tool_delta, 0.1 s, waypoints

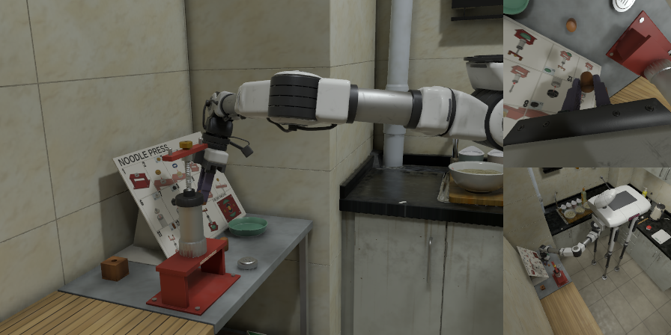R -135 338 1164, -28 95 -9, 35 1 -94, 22. Base. Camera 501, -1 23 97, 100 4 0

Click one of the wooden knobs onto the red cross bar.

R487500460500501501489 B501500500
